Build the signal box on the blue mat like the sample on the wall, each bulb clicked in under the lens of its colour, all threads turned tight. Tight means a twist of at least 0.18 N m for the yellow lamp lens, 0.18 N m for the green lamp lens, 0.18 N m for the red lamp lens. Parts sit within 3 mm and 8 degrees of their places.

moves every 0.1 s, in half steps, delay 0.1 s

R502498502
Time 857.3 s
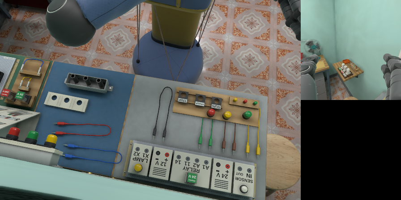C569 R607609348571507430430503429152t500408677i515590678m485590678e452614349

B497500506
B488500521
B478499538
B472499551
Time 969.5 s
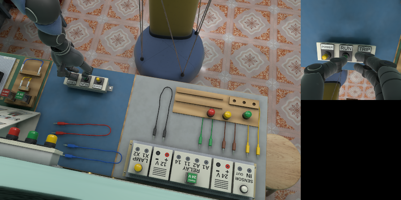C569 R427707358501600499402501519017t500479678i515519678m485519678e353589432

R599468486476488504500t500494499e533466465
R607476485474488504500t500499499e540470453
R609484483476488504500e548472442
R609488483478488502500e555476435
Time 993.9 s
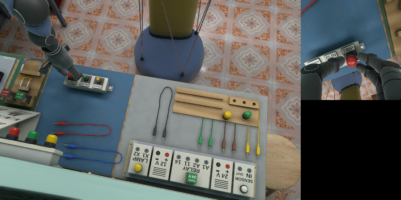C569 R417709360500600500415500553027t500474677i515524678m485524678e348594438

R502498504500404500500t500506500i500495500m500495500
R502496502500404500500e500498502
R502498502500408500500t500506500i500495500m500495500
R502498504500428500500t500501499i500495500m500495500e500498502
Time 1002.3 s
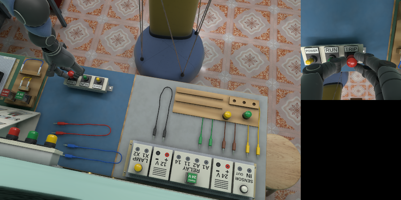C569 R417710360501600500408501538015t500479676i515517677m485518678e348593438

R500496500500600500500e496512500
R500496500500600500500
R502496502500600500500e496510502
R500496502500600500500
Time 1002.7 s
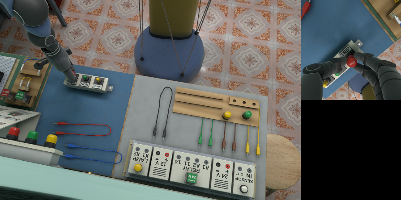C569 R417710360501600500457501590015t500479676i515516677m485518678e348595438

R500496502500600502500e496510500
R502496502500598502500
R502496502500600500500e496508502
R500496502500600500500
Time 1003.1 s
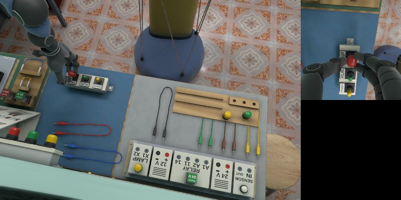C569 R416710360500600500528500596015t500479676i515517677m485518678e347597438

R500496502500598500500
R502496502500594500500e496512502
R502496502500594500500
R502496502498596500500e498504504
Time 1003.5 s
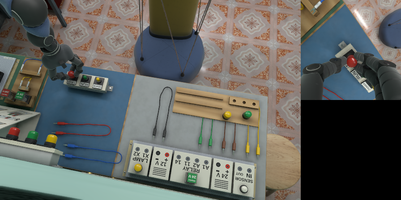C569 R416710360501600500585499553015t500480676i515517677m485518678e346599438

R502496502498594500500
R502496502500594500500
R502496502500596500500e498510500
R502496502500594500500
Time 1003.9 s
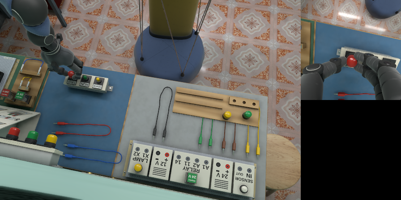C569 R416710361501600500599499485015t500480676i515517677m485518678e346600439

R502496502500594500500
R502496502500596500500e496510502
R502496502500594500500
R502496502500596500500e498506502
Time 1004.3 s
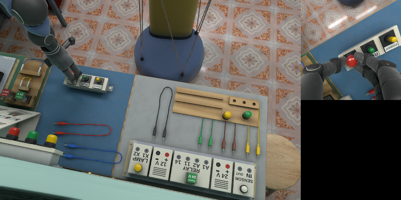C569 R416710361501600500566499425015t500480676i515517677m485518678e346601439

R502496500500594500500
R502496500500596500500e498506502
R502496500498596500500
R502496500498588502500t500508497i500494498m500495498
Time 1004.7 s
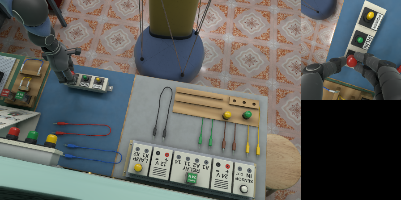C569 R417710361501600500501500400015t500479676i515517677m485518678e346602438

R502496500500556500500t500503499i500498499m500498499
R502496502500522500500t500499500i500501500m500501500
R500494502t500498500i500503500m500502500
Rt500497500i500504500m500503500e500498502
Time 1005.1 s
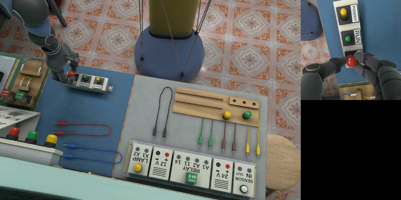C569 R417710361501600500459500409018t500478676i515518678m485519678e345603438

Rm500503500
Ri500502500
R502498502500494500500i500503500m500502500
R502498502500460500500m500502500
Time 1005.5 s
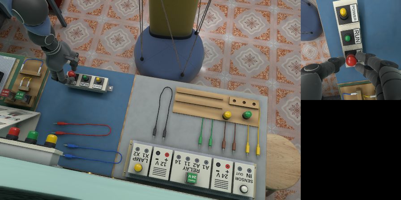C569 R417710361500600500459500409023t500475676i515521678m485522678e345603438

R502498502500424500500e500498502
R500498502500406500500
R500496502500406500500t500499500e498496506
R500496502500404500500i500501500
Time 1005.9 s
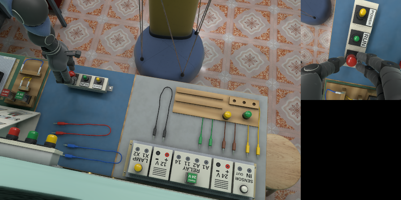C569 R416710361501600500504500400025t500475676i515523678m485524678e345602439

R502496500500406500500
R500498502500406500500e500498502
R500498500500406502500
R502496500500404502500
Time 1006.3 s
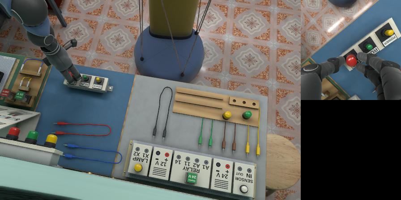C569 R416710361501600500568499426027t500474677i515524678m485524678e346601439

R502496500500406500500e500498502
R502496500500406500500
R502496502500404500500e498498504
R502498502500402500500
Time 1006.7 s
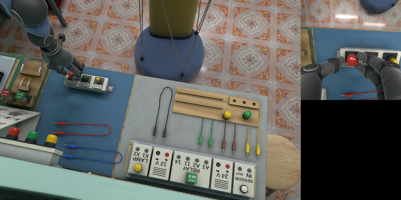C569 R416710360500600500599500487027t500474677i515524678m485524678e346600438

R502496500500402500500e500496502
R504496500500402500500
R504496500500402500500e502494500
R504498500500402500500
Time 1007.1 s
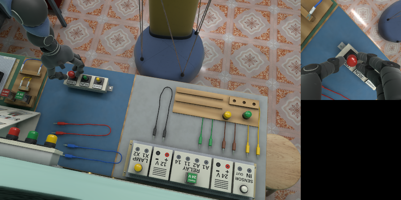C569 R416710360501600500577500564027t500474677i515524678m485524678e347598438

R502496500500400500500e500496502
R502496502500400500500
R504496502498402500500e500494504
R504498502498402500500
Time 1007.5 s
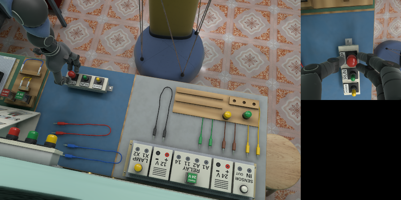C569 R416710360501600500514500599027t500474677i515524678m485524678e348596438

R504496502500402500500
R504498504500402500500e502498500
R504498502500402500500
R502496502500400500500e500496502
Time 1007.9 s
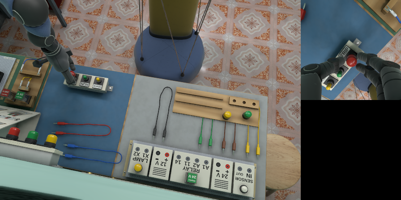C569 R417710360501600500453500588027t500474677i515524678m485524678e348595438

R502496504500400500500
R502496504500400500500e498498504
R502498504500402500500
R502496502500400500500t500503500i500498500m500497500e500494504
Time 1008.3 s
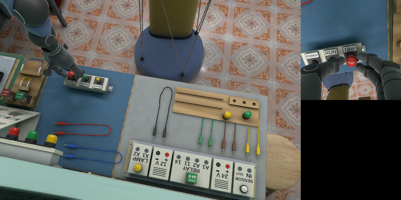C569 R417710360501600500406501533027t500474677i515524678m485524678e348594438

R502496504500400500500t500505500i500496500m500495500
R502496504500402500500e500494504
R502498504500418500500t500499500i500496500m500495500
R502498502500442500500t500499500i500496500m500495500
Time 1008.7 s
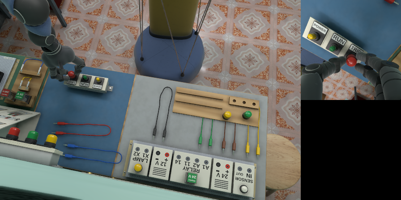C569 R417710361501600500411500455020t500477677i515521678m485519678e349592438

R502498502500496500500i500496500m500501500
R502498500498556500500t500501500i500501500m500499500e496506502
R504498500498590500500t500507498i500497499m500495499
R504498500500598500500t500513495i500493497m500490496e496510500
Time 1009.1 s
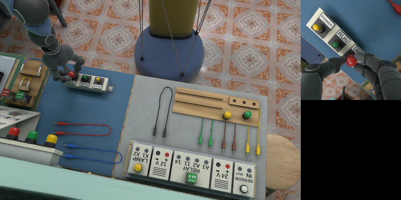C569 R417710360500600499406500465019t500476677i515519678m485518678e349592438

R502498502500598500500t500516494i500489496m500487495
R502496500500596500500m500487495e498508500
R502496500500598500500m500487495
R502496500500598500500
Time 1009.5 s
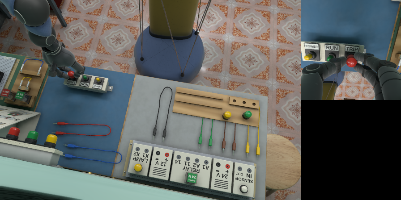C569 R417710360501600500406501535015t500479676i515517677m485518678e348594438

R500496500500598500500e494512502
R500496500500596500500
R502496500500598500500e496510502
R500496502498598500500
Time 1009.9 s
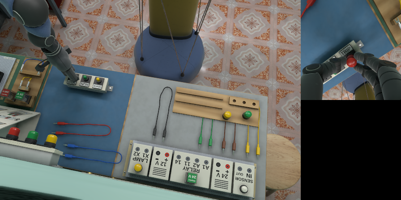C569 R417710360501600500445500584015t500479676i515517677m485518678e348595438

R500496502498596502500e496510502
R500496502500598500500
R502496500500598500500e494512502
R500496502500598500500
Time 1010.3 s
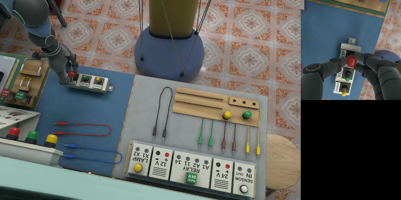C569 R416711360500600500515500599015t500479676i515517677m485518678e347597438

R500496502500596500500e498506502
R500496502500598500500
R502496502500598500500
R500496502500598500500e496510502
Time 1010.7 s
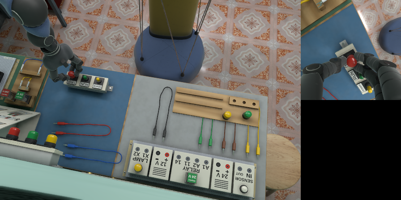C569 R416711360501600500576500565015t500479676i515517677m485518678e347598438

R500496502500598502500
R502496502500598502500e496506502
R502496502498598500500
R502496502498598500500e496510504
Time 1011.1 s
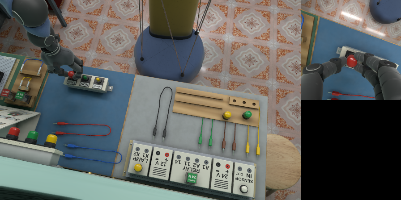C569 R416711361500600500600500498015t500480676i515517677m485518678e346600438

R502496502500598500500
R502496502500598500500e500504500
R502496502500598500500
R502496502500600500500
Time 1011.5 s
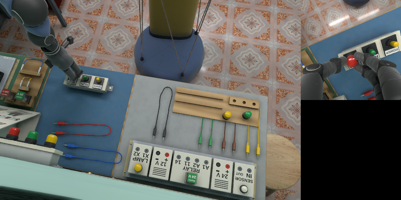C569 R416711361501600500568499426014t500480676i515516677m485517678e346601439

R502496500500600500500e496510502
R500496500500596500500i500495498m500484494
R500496500500566502500
hold
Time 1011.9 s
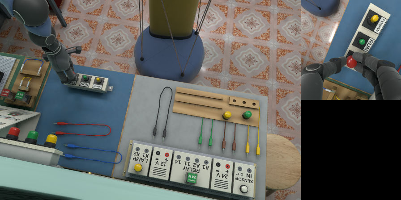C569 R417711361501600500512500401013t500480676i515512676m485519678e346602438

R496496500498508500500i500499500m500482494
hold
hold
Rt500511495i500500499m500484494
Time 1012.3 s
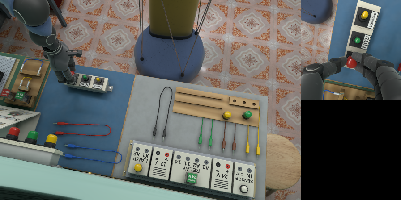C569 R417711361501600499499499400013t500480676i515511676m485520679e345603439

R496494500t500505499m500493498
Rt500499500i500501500m500501500
Rt500498500i500502500m500502500
Rt500497499i500504500m500503499
Rt500497500i500505500m500504500
Rt500495500i500512501m500504500
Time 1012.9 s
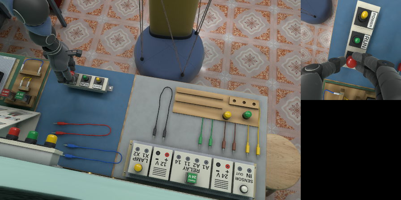C569 R417710361501600499499499400019t500476676i515513676m485522678e345603439

Rt500497500i500513501m500503500
Ri500512502
Ri500505501
Rt500500501i500500501
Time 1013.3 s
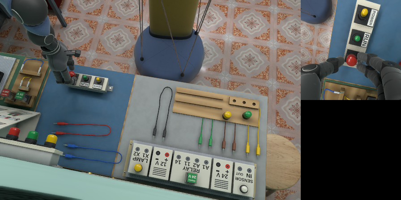C569 R416710361501600499498499400030t500473676i515526677m485526678e345603439

hold
Ri500498500
hold
hold
R504478502500496500500
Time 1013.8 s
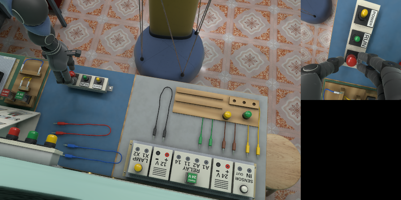C569 R417710361501600499499499400030t500473677i515526678m485526678e345603439

R512460499498490502500t500497500i500503500m500503500e502482504
R538458495492468503500e509474493
R563466491488444505500i500502500m500502500e516474479
R577476488487430507500e518478470
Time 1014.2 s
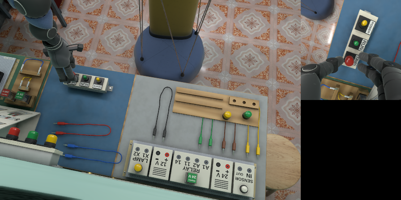C569 R422704360500600496515496401035t500470677i515528678m485528678e346599438

R585482487485422509500e523476464
R585486487483420509500e525480464
R587486487483420513500e529478458
R587488487485420515500e536476451
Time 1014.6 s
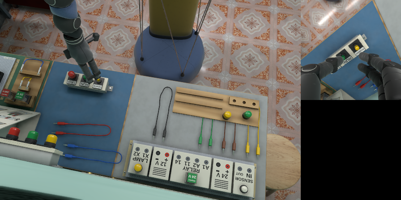C569 R441700356498598481572489432036t500470677i515528678m485528678e355591427

R591488487485420517500e542474446
R593490485487418519500e547476440
R593494485490416521500e551478438
R595498484494414523500e557482433
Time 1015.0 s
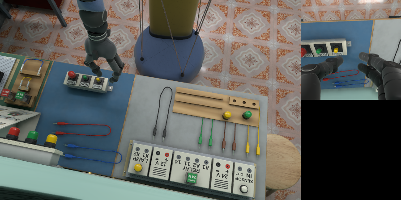C569 R458699353498596472598496479036t500470677i515528678m485528678e364585416

R595500484494414523500e561480437
R597502482496412522500e565484437
R599506484498412522500e565492437
R599508482500412522500e565496439
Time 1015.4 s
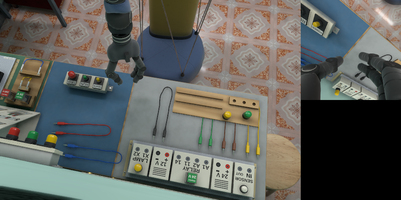C569 R481700348501595468586515549036t500470677i515528678m485528678e384579397

R597508482498412522500e568498442
R597506482496412522500e568498446
R597508484496412522500e572500448
R597508482496414522500e572502450
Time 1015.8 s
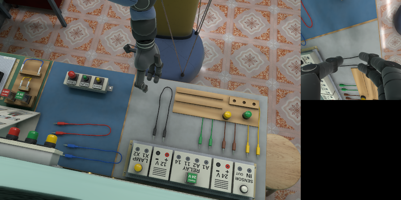C569 R502702344505595469535528589036t500470677i515528678m485528678e401577385

R599508482496412522500e573500454
R597508482494412523500e573500458
R597508482492412521500e571500462
R597508484492412521500e574500466
